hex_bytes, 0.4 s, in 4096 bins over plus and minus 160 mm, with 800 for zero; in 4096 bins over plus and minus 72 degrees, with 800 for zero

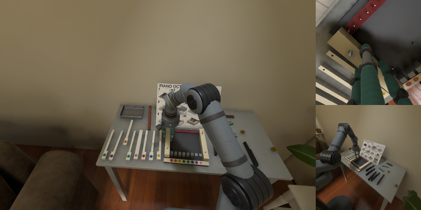R 71 748 545, 0 100 1, 100 0 -9, 42. Base. Camera 799, 0 67 75, 100 0 0

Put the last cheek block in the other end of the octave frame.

7FF7FE86C800800800BFB800800800
